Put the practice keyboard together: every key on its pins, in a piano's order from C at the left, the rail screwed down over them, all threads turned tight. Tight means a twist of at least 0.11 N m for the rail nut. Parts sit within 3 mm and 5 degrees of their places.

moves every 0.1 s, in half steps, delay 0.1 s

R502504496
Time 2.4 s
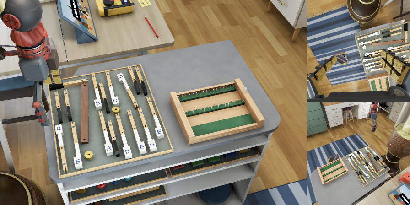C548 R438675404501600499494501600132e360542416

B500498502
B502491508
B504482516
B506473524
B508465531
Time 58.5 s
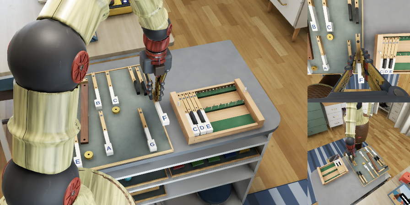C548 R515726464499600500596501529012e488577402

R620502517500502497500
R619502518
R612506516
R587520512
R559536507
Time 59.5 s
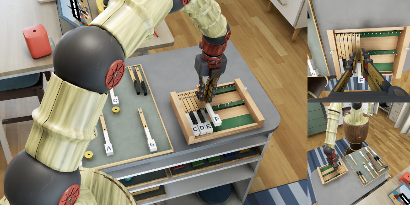C548 R550736469500600500596500528012e508594406

hold
hold
hold
R496500498
hold
hold
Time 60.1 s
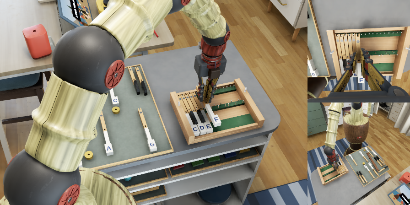C548 R549736469500600500596500528012e507594406

R498500497
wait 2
R497504500
R497510500
R499512498500498500500
R499512498
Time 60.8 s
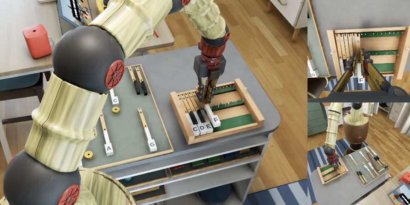C548 R549737469500600500596500528012e508595407

R499512498
R499512498
R499510498
R496508498
R496510498500502500500
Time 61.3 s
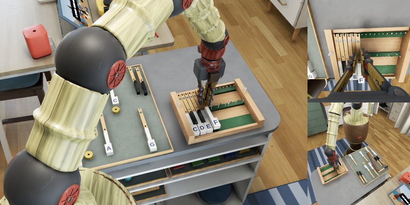C548 R549740469500600500596500529012e508597407

R499514498500502500510
R499510498500500500505
hold
hold
hold
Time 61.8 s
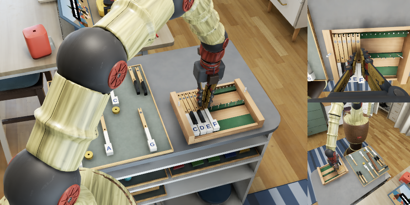C548 R549742469500600500596500528016e508598408

hold
hold
hold
R499484498
R496464501
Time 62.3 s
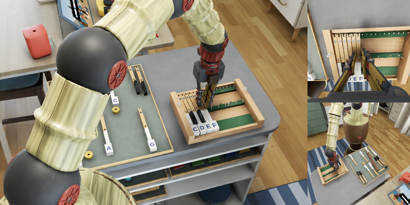C548 R549741468500600499596500528017e508598408

R479442508
R454438518500500500497
R424456532
R403484542
R392502548
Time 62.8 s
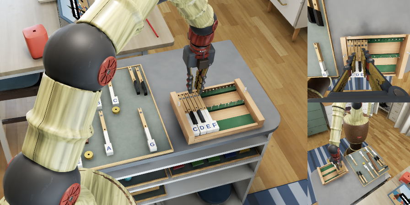C548 R534729475501600500596500528017e498589408

R391502551501502502500
R390500549
R392500548
R395504545
R404514541
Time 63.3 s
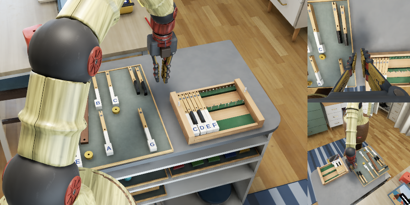C548 R505730489500600500596500527014e482590416

R432536529
R462554515
R486554505
R496542501
R500524497
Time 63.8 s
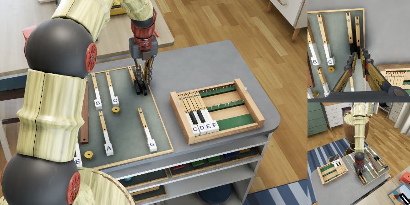C548 R495741494500600500596500527014e478598422

hold
hold
hold
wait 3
R500500497
hold
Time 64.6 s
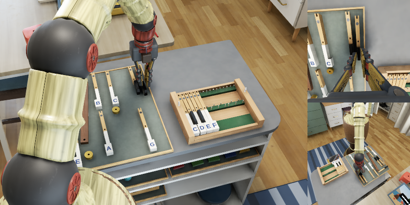C548 R495742494500600500596500527014e478599422

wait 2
R500508497
R500514497
R500518497
R502516499
R500510497
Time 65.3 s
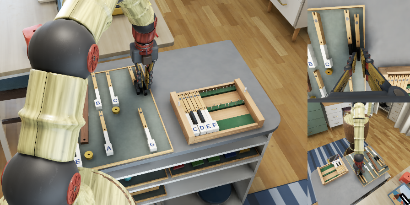C548 R495745494500600500596500527014e478601423

R499504498500500500486
hold
hold
hold
hold
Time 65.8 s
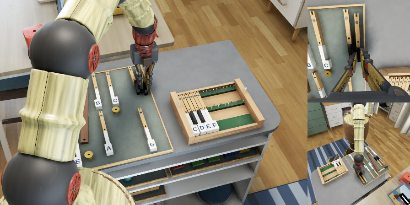C548 R495746494500600500596500527011e478602423

hold
R499498498
R499484498
R500462497
R500430497
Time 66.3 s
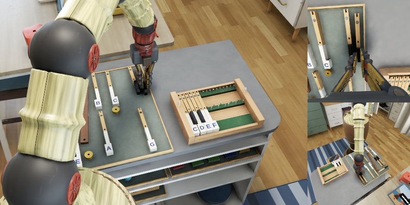C548 R495744494500600500596500527010e478599422

R507410493
R537414476
R571438455
R596470442
R605492437
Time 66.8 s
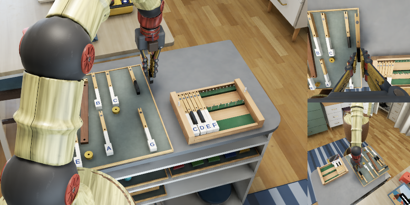C548 R506724487500600501596500527010e484584412

R606502435
R606500435
R606498435
R603500434
R601502435
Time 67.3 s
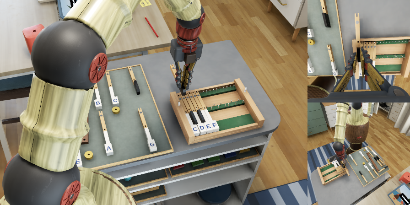C548 R538724468499600500596501527010e500583403

R597504440500500497500
R577520453
R552536466
R524546483
R508540494
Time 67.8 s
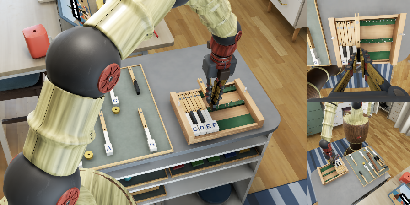C548 R556729457499600500596501527010e511588399

R499524498
R498508497
hold
R498500497
hold
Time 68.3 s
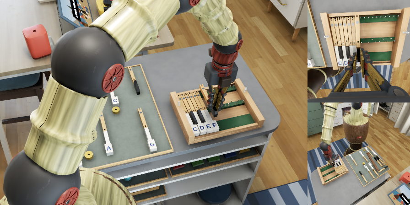C548 R556733457500600500596500527010e511589399

hold
R497500500
hold
hold
R496500498
hold
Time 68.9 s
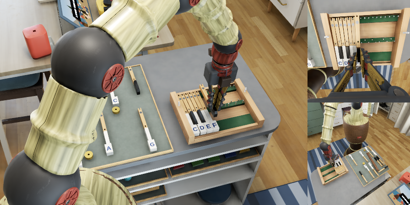C548 R556733457500600500596500527010e511589400

hold
R499510498
R499518498500498500500
R498520497
R499512498
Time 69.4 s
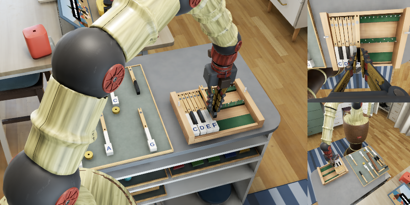C548 R556736457500600500596500528010e512591400

R499510498
R498508497
R498510497
R499512498
R499516498
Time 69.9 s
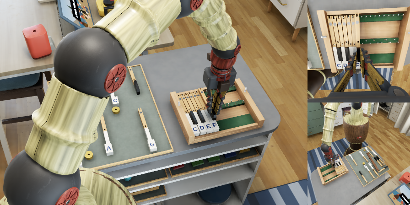C548 R556739457500600500596500528010e512593401

R499516498500500500510
R499508498500500500505
hold
hold
hold
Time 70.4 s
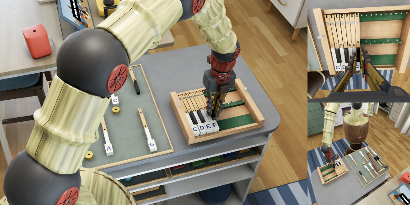C548 R556741457500600500596500528012e513595402

hold
hold
hold
R497484500
R493466497
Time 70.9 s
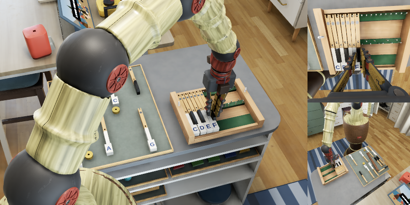C548 R556740457500600500596500528015e513594401

R473446497
R445444492500500500506
R413460491
R389486488
R380502487
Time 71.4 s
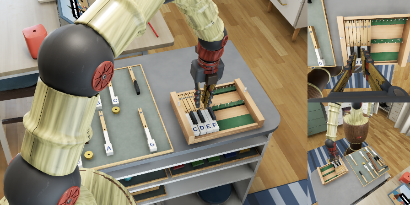C548 R535729455500600500596499528021e501581399

R381502489
R380502487
R380500487
R386506488
R397514490500502500496
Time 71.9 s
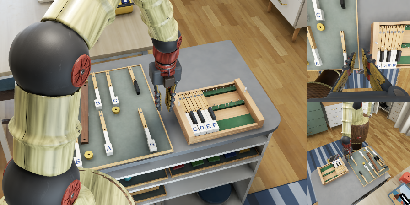C548 R504730453501600500596499528021e484575399

R425536492
R458552496
R482556496
R496544498
R500524497501500502500
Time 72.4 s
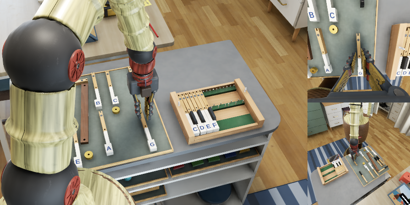C548 R496742452500600500596500527017e480581405

R500508497
hold
hold
hold
hold
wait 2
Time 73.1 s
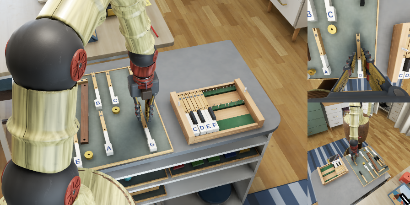C548 R496742452500600500596500528017e480582405

R500500497
hold
hold
R500502497
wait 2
R499512498
R500524497
R500530497
R499526498
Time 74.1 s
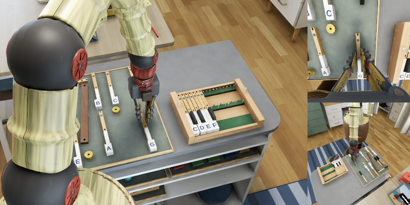C548 R496745452500600500596500528017e481585407

R499516498
R499508498502500499483
hold
R499502498500500500500
hold
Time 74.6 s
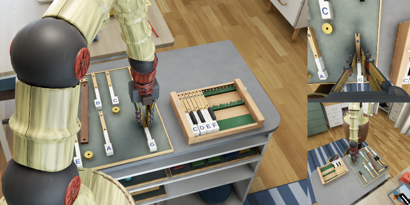C548 R496748452500600500596500528013e482586408

hold
hold
hold
hold
R500498497
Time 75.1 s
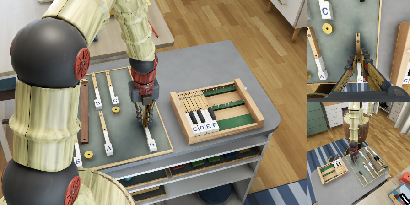C548 R496748452500600500596500528012e482586408

R500482497
R499458498
R502426499
R512404504
R549416514
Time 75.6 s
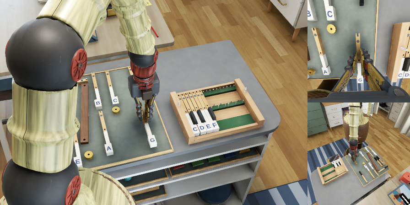C548 R497737452500600501596499528012e480576400

R589446528
R614480536
R625496541
R626502538
R623500538
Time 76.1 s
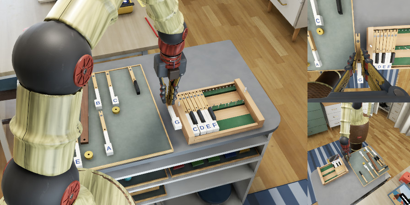C548 R523727460499600499596501527012e494579401

R622498536
R616502535
R594518529
R567536521
R534544510
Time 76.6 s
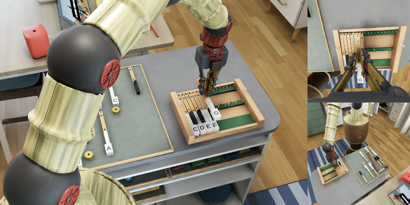C548 R553729469499600499596501527012e509593405

R510542503
R496526498
R496510498
hold
Re506498505
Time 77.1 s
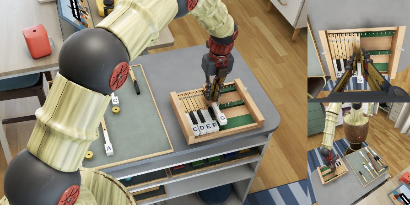C548 R556736470500600500596500527012e511597406

R499500498
hold
hold
R499504498500498500500
R499508498
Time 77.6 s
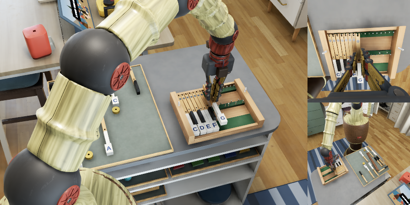C548 R556736470500600500596500527012e511597407

R499512498
R499512498
R498512497
R499510498
R497508500
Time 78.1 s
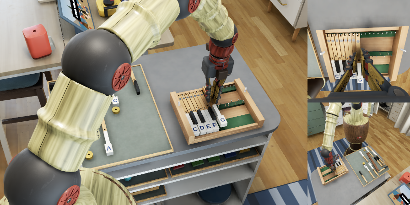C548 R556739470500600500596500528012e511599408

R496510498
R496512498
R498516497500500500510
R498516497501500502505
hold
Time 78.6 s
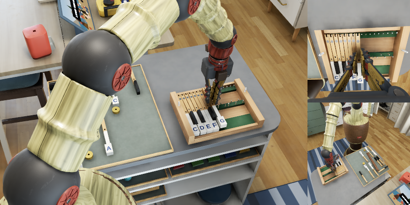C548 R556740470500600499596500528012e512601408

hold
R499502498502500499500
hold
hold
R499500498
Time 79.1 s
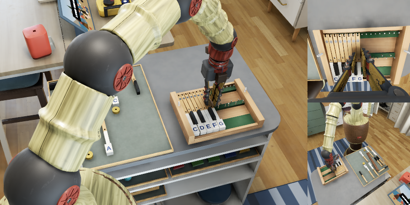C548 R556742470500600500596500528017e512601408

hold
hold
hold
R499484498
R494464499
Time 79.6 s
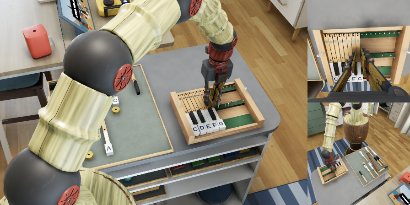C548 R556741470500600500596500528017e512600408

R479442505
R455438513
R423456526
R398484533
R387500538
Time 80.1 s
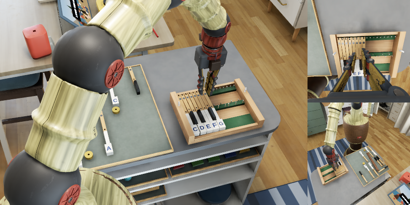C548 R544729474500600500596500528017e502590408

R389502540
R387500538
R386500537
R387500538
R389500537
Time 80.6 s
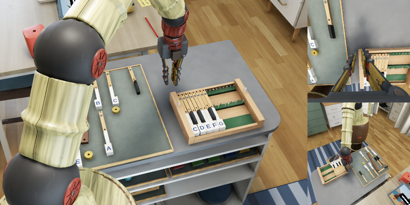C548 R513730486501600500596500528017e485589415

R393506537500498500500
R403514532
R430534523
R460552513
R485556503
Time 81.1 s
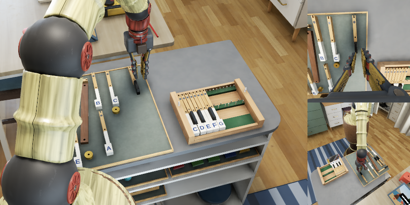C548 R489736495501600499596499529017e474595421

R497544500
R500522497
R500506497
hold
hold
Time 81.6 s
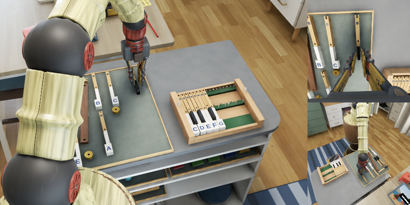C548 R488742495500600500596500529017e474598423

R502508499
R500516500
R499518498
R499514498
R500510497
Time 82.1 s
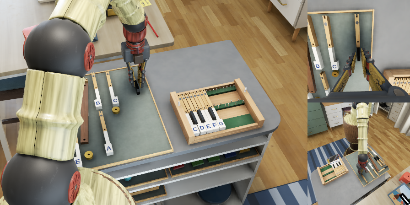C548 R488745495500600500596500529017e474601424

R500506497501500502483
hold
R500502497500500500500
hold
hold
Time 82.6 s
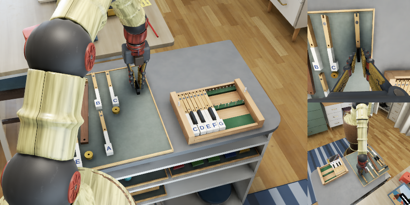C548 R488746495500600500596500529012e474601424

hold
hold
hold
R499496498
R499482498
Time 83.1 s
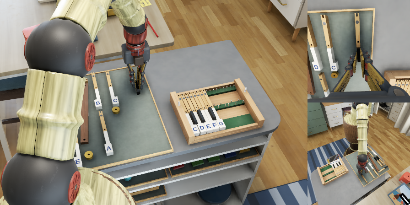C548 R488746495500600500596500529010e474601424

R502462499
R502432499
R508412494
R538414481
R570436465
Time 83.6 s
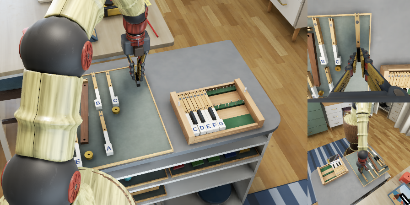C548 R492728493501600501596499529010e475588417

R597468453
R608490448
R611502445
R609500447
R608502445
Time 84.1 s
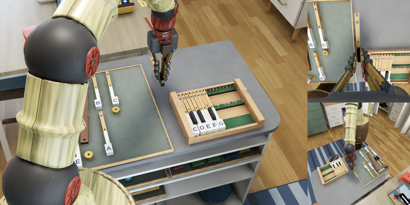C548 R517724481499600500596501529010e490584409

R608500445500502497500
R608500445
R608500445
R607502446
R599506449
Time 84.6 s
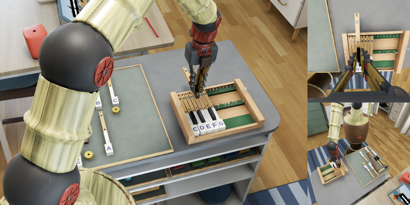C548 R550724465500600500596500528010e506585401

R577520460
R552536473
R527544486
R507540495
R499524498
